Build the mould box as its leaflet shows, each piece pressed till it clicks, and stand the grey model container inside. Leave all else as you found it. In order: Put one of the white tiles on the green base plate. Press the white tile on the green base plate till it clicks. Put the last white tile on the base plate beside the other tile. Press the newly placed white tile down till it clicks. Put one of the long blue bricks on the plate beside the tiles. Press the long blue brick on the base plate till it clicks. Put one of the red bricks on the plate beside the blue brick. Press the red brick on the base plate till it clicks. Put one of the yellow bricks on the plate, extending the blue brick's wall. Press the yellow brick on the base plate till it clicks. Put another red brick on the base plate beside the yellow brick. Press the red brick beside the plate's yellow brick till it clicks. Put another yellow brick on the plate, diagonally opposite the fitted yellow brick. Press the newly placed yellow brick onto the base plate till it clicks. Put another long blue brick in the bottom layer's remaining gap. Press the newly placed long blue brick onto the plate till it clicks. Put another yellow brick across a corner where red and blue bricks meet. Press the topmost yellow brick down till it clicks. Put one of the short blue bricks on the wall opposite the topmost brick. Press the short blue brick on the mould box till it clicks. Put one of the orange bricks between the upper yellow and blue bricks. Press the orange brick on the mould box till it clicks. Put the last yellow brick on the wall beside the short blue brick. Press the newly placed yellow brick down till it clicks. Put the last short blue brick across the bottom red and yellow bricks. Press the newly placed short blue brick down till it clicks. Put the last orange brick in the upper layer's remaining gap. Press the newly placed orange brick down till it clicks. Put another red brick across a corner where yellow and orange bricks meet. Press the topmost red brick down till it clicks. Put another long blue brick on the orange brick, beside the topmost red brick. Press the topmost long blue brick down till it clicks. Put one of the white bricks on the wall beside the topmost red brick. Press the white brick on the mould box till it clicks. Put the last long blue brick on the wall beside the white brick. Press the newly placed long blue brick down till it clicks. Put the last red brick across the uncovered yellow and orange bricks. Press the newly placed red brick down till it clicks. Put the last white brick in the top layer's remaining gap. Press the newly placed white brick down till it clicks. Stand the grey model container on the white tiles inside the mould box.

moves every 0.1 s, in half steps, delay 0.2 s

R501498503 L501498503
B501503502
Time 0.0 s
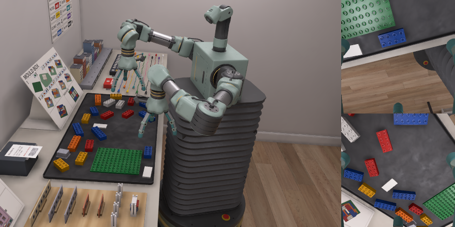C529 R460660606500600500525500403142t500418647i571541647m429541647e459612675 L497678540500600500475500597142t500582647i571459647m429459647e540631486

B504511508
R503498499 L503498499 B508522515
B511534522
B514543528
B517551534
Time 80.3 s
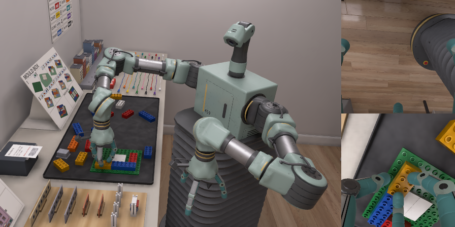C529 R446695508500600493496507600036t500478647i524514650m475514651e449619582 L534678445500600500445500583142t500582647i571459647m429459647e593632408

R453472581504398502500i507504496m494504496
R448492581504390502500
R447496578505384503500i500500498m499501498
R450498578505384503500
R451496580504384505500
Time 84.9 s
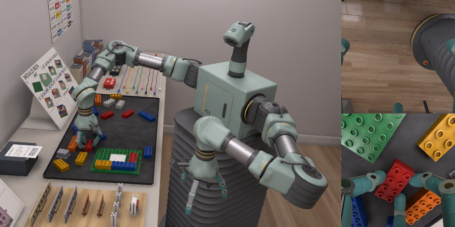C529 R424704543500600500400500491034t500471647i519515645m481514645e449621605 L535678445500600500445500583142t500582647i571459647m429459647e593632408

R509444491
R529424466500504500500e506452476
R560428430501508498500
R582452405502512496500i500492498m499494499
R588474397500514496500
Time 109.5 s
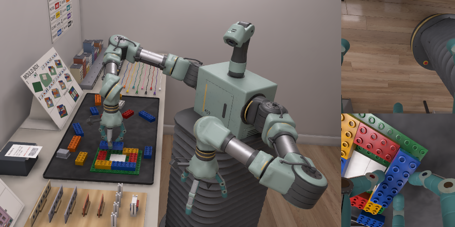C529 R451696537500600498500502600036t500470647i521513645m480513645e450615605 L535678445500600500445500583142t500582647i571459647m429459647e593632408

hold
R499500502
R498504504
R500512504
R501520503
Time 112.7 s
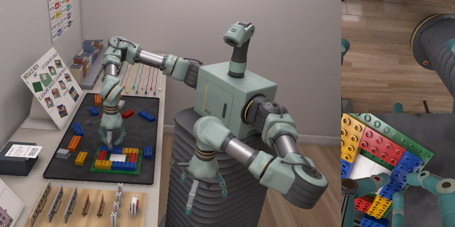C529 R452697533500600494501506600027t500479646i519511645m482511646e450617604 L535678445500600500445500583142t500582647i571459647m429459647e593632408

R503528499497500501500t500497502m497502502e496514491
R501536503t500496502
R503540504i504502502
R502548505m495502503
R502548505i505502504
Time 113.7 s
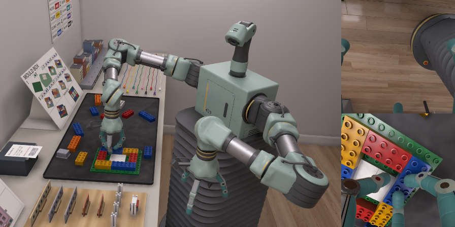C529 R452701532499600492502508600022t500478647i516509643m485509643e449619602 L535678445500600500445500583142t500582647i571459647m429459647e593632408

R501518503m489506508
R500480500i510505508m488506508
R500446513i512505507m487506507
R497418539m486505506
R495414579500498500500t500493500i515505502m488505501
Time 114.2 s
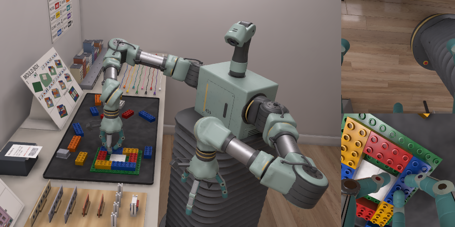C529 R451699531500600493502507600031t500478647i519513649m479513649e449617603 L534678445500600500445500583142t500582647i571459647m429459647e593632408

R493440621t500484500i510506497m492505497
R489472650502496501500i506504496m496504496
R485492666i502502496m498502496
R483498670503496499500
R485498671503496499500m500500499e578562648
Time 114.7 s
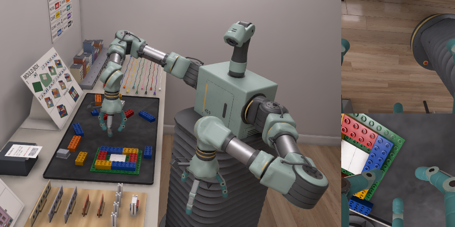C529 R449688555499600493500507600058t500463647i533519647m468519648e457614627 L535678445500600500445500583142t500582647i571459647m429459647e593632408

R485498671505496498500e583576634
R486498671504496500500
R485498671504496500500
R485498671504496500500
R485498671507496499500
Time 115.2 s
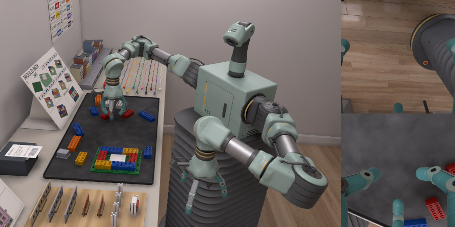C529 R445688589500600494497506600059t500463647i533519647m467519647e476629656 L535678445500600500445500583142t500582647i571459647m429459647e593632408

R485498671507496499500
R484498672
R484498672504496500500e576548540
R485498673506496501500e568530534
R484496672506496501500e554506526
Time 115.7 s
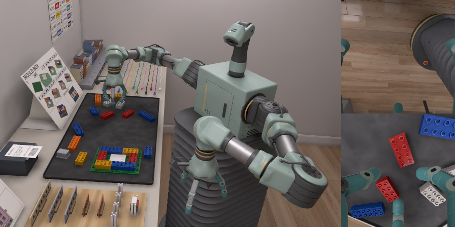C529 R441688624500600496494504600059t500463647i533519647m468519647e494644670 L534678445500600500445500583142t500582647i571459647m429459647e593632408

R484496672e547492523
R484494672506496501500e538480518
R485506657e523478512
R486526633
R491542595
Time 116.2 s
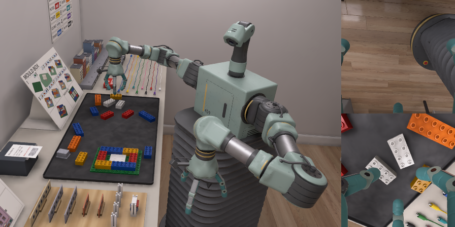C529 R438689658500600498492502600059t500463647i533519647m468519647e505644675 L534678446500600500445500583142t500582647i571459647m429459647e593632408

R494546554
R499536524
R501522507
hold
hold
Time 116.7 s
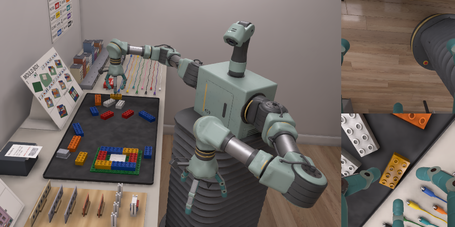C529 R436697670500600499491501600059t500463647i533519647m467519647e506644675 L534678445500600500445500583142t500582647i571459647m429459647e593632408

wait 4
R504494497
hold
hold
hold
R504504500500496500500
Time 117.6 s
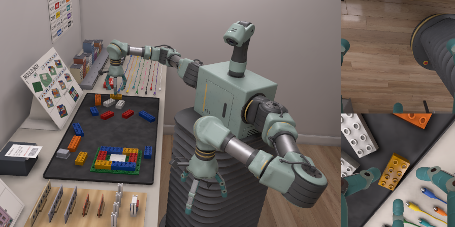C529 R436697670500600500491500600059t500463647i533519647m467519647e506645675 L534678445500600500445500583142t500582647i571459647m429459647e593632408

R504512500500494500500
R504522500
R503530499
R503530499
R503526499e501514498
Re501512498
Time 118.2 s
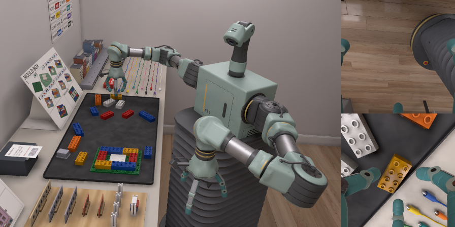C529 R437701670500600500489500599059t500463647i533519647m467519647e507646675 L534678445500600500445500583142t500582647i571459647m429459647e593632408

hold
hold
Rt500504500i496498500m504498500
Rt500512500i490494500m510494500
R502498501t500512500i490494500m510494500
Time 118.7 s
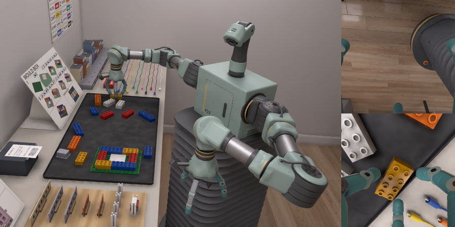C529 R437704670500600500489500599059t500463647i533519647m468519647e507647675 L534678445500600500445500583142t500582647i571459647m429459647e593632408

Rt500512500i489494500m499500500
Rt500501500i498499500m502497499
Rt500504498i495497498m506494497
Rt500507496i492494496m512491496
Rt500509496i492493496m510493496
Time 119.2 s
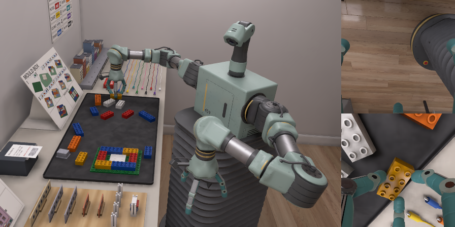C529 R436704670500600500489500599044t500472648i525516647m472517647e507647675 L534678445500600500445500583142t500582647i571459647m429459647e593632408

R503498499t500510497i492493497m508494498
Ri494493497m505495498
Rm504495499
Ri495492497m504494498
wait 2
R504464493500498500500i496491498m503493499
R508434481500496500500
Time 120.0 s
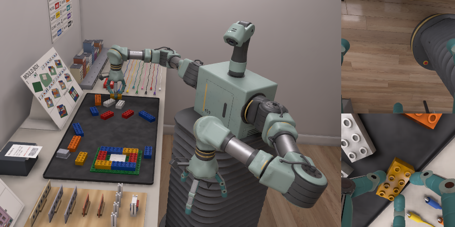C529 R437704670500600500489500599038t500472647i522514646m478515646e507647675 L534678445500600500445500583142t500582647i571459647m429459647e593632408

R515420442500488500500e499480502
R525432400500480500500e496488500
R533456366500472500500e490496497
R538476351500468500500i496491497m502494498e483500493
R540490343500462500500e470498489
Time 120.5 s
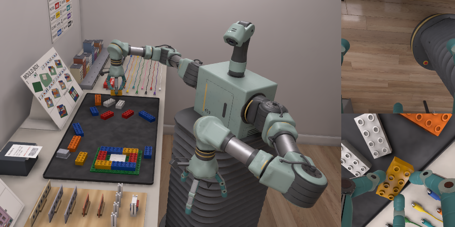C529 R439693660500600500481500598038t500471647i523514646m478515646e507644675 L534678445500600500445500583142t500582647i571459647m429459647e593632408

R542494339498460499500e458492485
R541498336498456499500e444490477
R543498337496456498500t500511496m501493499
R541496336496454498500
R540496338498452499500
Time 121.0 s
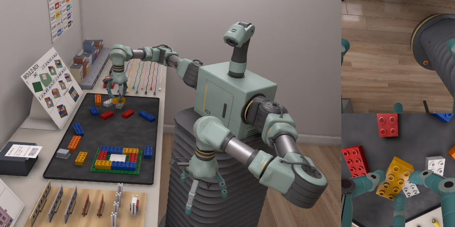C529 R446692628500600500456500590038t500471647i523513646m478515646e498643672 L534678445500600500445500583142t500582647i571459647m429459647e593632408

R540496338498450499500
R542498339498450499500
R543498337496450498500
R543498337496450498500e383436379
R541498336497450496500e384440364
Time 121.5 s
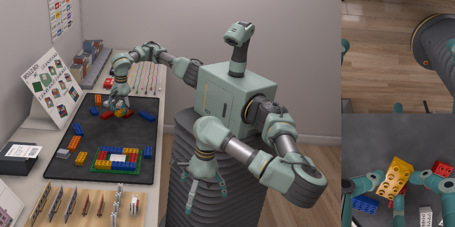C529 R454691595500600500428500570038t500471647i522513646m478514646e478633658 L534678445500600500445500583142t500582647i571459647m429459647e593632408

R541498336496450498500e392446348
R541498336496452498500
R541498336496452498500i497492498m501493499
R539498335498454499500
R540498334498456499500
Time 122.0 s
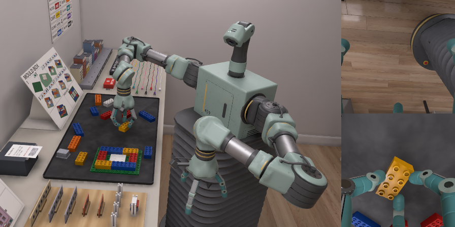C529 R462692562502600500409502541038t500471647i522513646m478514646e456622629 L534678445500600500445500583142t500582647i571459647m429459647e593632408

R541498336498460499500
R541498341496464498500
R537498357496470498500
R533498377498476499500
R524504411498482499500
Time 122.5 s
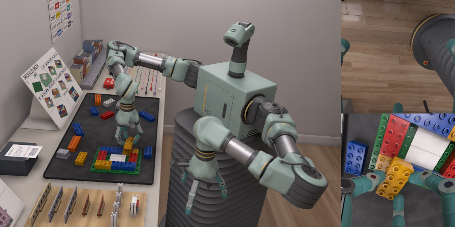C529 R470692529502600500401502513038t500471647i523513646m477514646e448620592 L535678445500600500445500583142t500582647i571459647m429459647e593632408

R516512445
R508516472498494499500
R503516490
hold
hold
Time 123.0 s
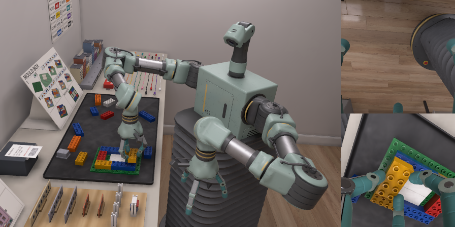C529 R474694514503600500400503503038t500471647i523513646m477514646e449621579 L535678445500600500445500583142t500582647i571459647m429459647e593632408

hold
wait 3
R500498504
R499500506
hold
hold
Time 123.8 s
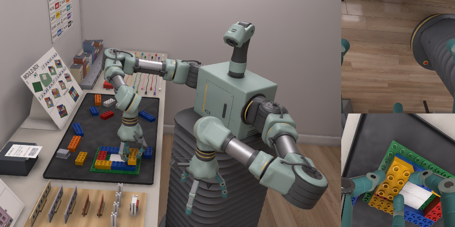C529 R474695514503600500400503502038t500471647i523513646m477514646e448621579 L535678445500600500445500583142t500582647i571459647m429459647e593632408

R501498503
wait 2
R501500503501500503500
R499504502501502503500
R499506502
R499506502
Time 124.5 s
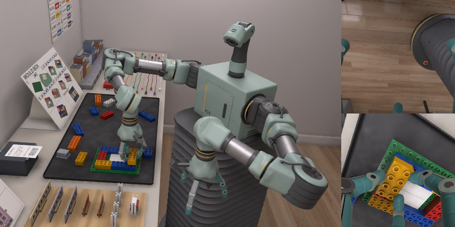C529 R473695514502600500400502502038t500471647i523513646m477514646e448622579 L535678445500600500445500583142t500582647i571459647m429459647e593632408

R501506503
R501506503
R502506501
Rt500509497i497495499m501496499
R501504503t500503499i499498500m500498500
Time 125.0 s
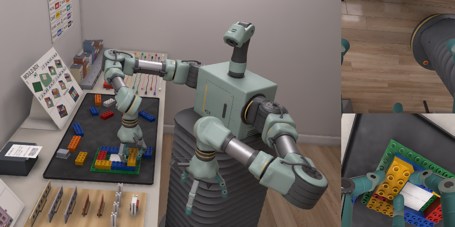C529 R473697514502600500400502503038t500471647i523513646m478514646e448623578 L535678445500600500445500583142t500582647i571459647m429459647e593632408

Rt500499500i501500500m499500500
Rt500498500i502501500m498501500
R501502503t500497500i504502500m496502500
Rt500496500i505502500m495502500
Rt500496499i506503500m494502500
Rt500498499i504502500
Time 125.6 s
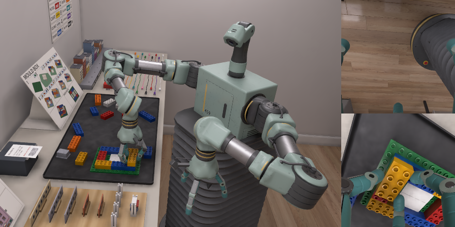C529 R473698514502600500400502503044t500468647i525515646m475516646e448623578 L535678445500600500445500583142t500582647i571459647m429459647e593632408

hold
hold
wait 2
R501484503
R501472503t500504500i497498500m503498500
R504466502t500511500i490494500m510494500
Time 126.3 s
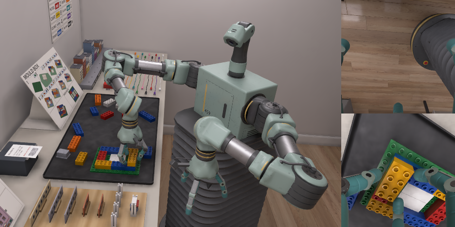C529 R473698514502600500400502503053t500465646i529517646m470517646e448623578 L535678445500600500445500583142t500582647i571459647m429459647e593632408

R506470501501500498500t500511500
R515480501500498496500t500501500i498499500m502499500
R522488500499498493500t500505499i494496498m506496498
R524496501498498490500t500501500i499499500m501499500
R524502501498498490500t500506499i494497498m506496498
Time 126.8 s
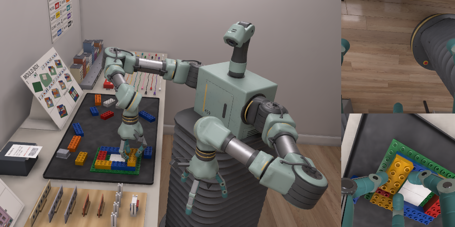C529 R474693514503600501400503503036t500473646i522513646m478513647e449620579 L535678445500600500445500583142t500582647i571459647m429459647e593632408

R515512501t500506498i493496497m508495497
R508520502t500500501i500500501m501500500
R504530502t500502500i498499500m502499500
R501534503t500498501i503502502m498502502
R500538504i503502502m497502502
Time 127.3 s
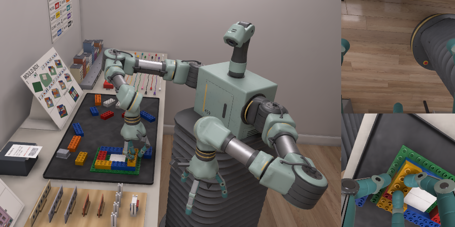C529 R478695514508600500400508502022t500479646i516510645m484509645e448623578 L535678445500600500445500583142t500582647i571459647m429459647e593632408

R500544504t500499501i505503503m496504503
R500540504i505504504m495505504
Ri507505505
Rm495506506
R503538506i508507507m495507507
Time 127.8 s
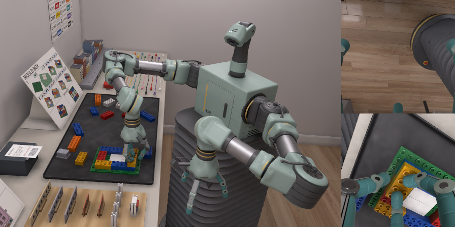C529 R477696514507600499400507502021t500478647i515507643m484507642e448624578 L535678445500600500445500583142t500582647i571459647m429459647e593632408

Ri509507507m494508507
Ri510508508m494509508
R506516506i511509508m492511508
R509476505i512510508m491512508
R515444519502500496500i513510508m490512508
R522418543500500500500i514509506m489510506
R537424580499498506500t500493500i512506501m489506501
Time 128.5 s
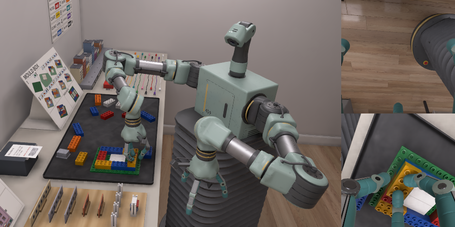C529 R478695514507600500400507502027t500478647i518512648m482513648e448622578 L535678445500600500445500583142t500582647i571459647m429459647e593632408

R551456617501498512500t500486500i507502496m492502496
R553506623501498512500i503500495m495499495
R543550602502498510500i500499496m498498496
R528568567
R515564535
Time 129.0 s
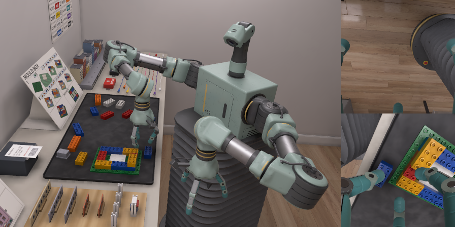C529 R486686532502600500400502501055t500465647i531518648m470519648e449617592 L535678445500600500445500583142t500582647i571459647m429459647e593632408

R508546515
hold
hold
hold
hold
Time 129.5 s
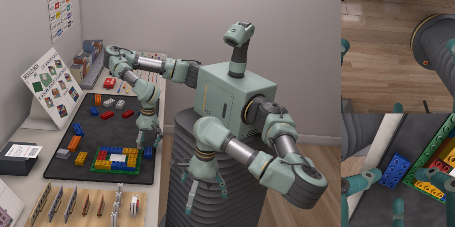C529 R488697538500600500400500500055t500464647i531518647m469518647e448623593 L535678445500600500445500583142t500582647i571459647m429459647e593632408

hold
R500506504
R500514504
R500524504
R501532503
R501532503
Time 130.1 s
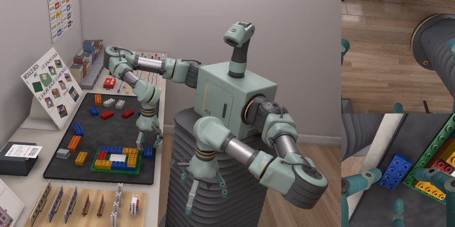C529 R488698538500600500400500500055t500464647i531518647m469518647e447624593 L535678445500600500445500583142t500582647i571459647m429459647e593632408

R501528503
hold
hold
R502502501
Rt500505500i496498500m504498500
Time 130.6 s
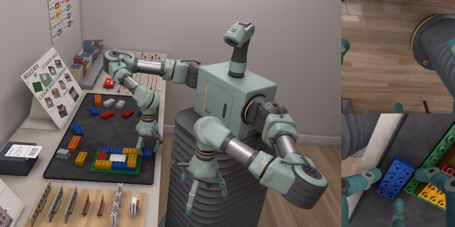C529 R488704538500600500400500500055t500464647i531518647m469518647e447628592 L535678445500600500445500583142t500582647i571459647m429459647e593632408

Rt500512500i490494500m510494500
Rt500512500i490494500m510494500
hold
Rt500503498i498498498m502498498
Rt500506496i495495496m505495496
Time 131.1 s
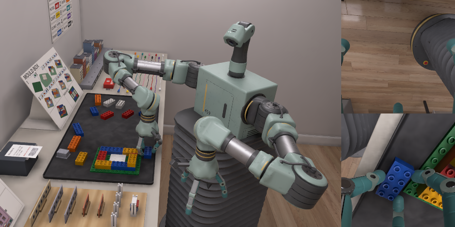C529 R488704538500600500400500500041t500471648i524515647m476515647e447628592 L535678445500600500445500583142t500582647i571459647m429459647e593632408

Rt500507496i494494496m506494496
Rt500510497i491493497m509493497
Ri493494498m506494498
Ri496494498
Rm502495499
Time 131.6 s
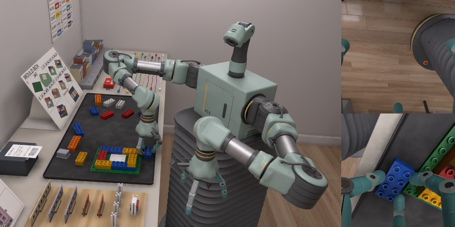C529 R488704538500600500400500500035t500471647i519514645m481514645e447628592 L535678445500600500445500583142t500582647i571459647m429459647e593632408

hold
Ri499493499m501494499
R499482502
R497452501
R481424492i496495498m504495498
R455404478
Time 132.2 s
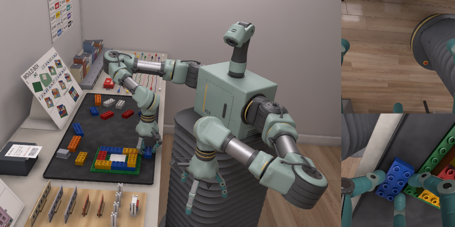C529 R488703538500600500400500500034t500471647i519514645m481514645e447626592 L535678445500600500445500583142t500582647i571459647m429459647e593632408

R423414462498502499500
R395438447
R376468439499502497500
R366486436
R365494435
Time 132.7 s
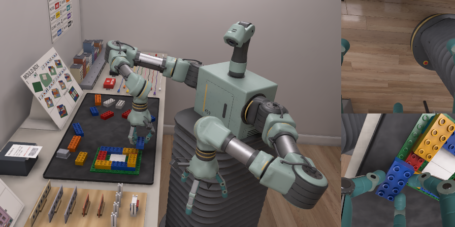C529 R475688531501600500400501501034t500471647i518514645m482514645e449617595 L535678445500600500445500583142t500582647i571459647m429459647e593632408

R366496436500500500500
R379506443
R401522452
R431532468
R462536482
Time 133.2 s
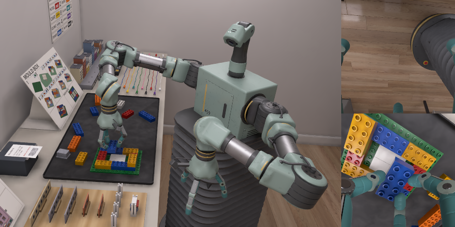C529 R448688518503600500400503501034t500471647i518514645m482514645e449617587 L535678445500600500445500583142t500582647i571459647m429459647e593632408

R483532493
R494524499
R499516502
Ri496494498m503494498
hold
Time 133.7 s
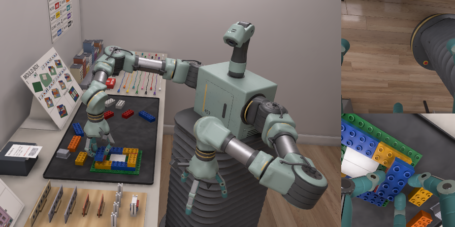C529 R441694515502600500400502501034t500471647i518514645m482514645e448621584 L535678445500600500445500583142t500582647i571459647m429459647e593632408

hold
hold
R502502501
R502504501
R502506501
R502506501
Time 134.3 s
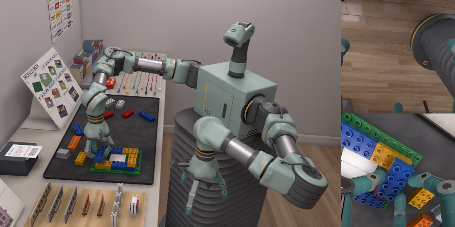C529 R441696515502600500400502501034t500471647i518514645m482514645e448622583 L535678445500600500445500583142t500582647i571459647m429459647e593632408

R502506501
R502506501
R502504501
R501504503t500507498i497495498m502495499
Rt500502499i499498499m501498499
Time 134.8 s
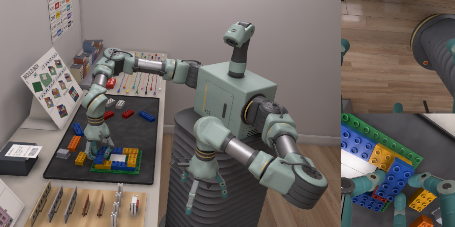C529 R441697514502600500400502501034t500471647i518514645m482514645e448623583 L535678445500600500445500583142t500582647i571459647m429459647e593632408

Rt500499500i501500500m499500500
R501502503t500498500i502501500m498501500
Rt500497500i503502500m497502500
Rt500496500i504502500m496502500
Rt500495500i509503501m492503501
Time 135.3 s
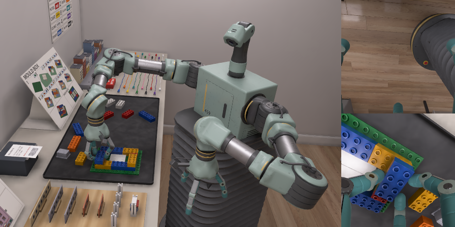C529 R441698515502600500400502501038t500468647i519515645m480515645e448623583 L535678445500600500445500583142t500582647i571459647m429459647e593632408

Rt500498499m492502501
Ri507501501m493501501
Rt500501500
Rm498500501
hold
